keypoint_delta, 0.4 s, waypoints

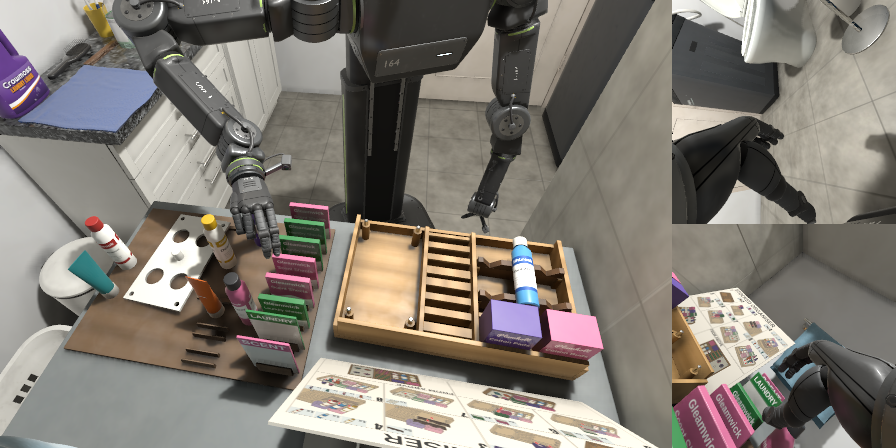R -125 479 342, 14 73 -67, 28 -68 -68, 47, tips 12 10 104, 20 69 105, 5 69 105, -9 34 55, -18 33 50. L 463 1036 874, -25 87 42, -88 -3 -47, 81, tips 13 10 103, 18 -89 104, 3 -90 105, -11 -90 102, -24 -88 86. Base. Camera 1428, -3 78 63, 100 4 0

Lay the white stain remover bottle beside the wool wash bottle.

R317473509571507556520527524t500500500i500501500m500500500r500500499l500500500 L500500500t500500500 B500500500
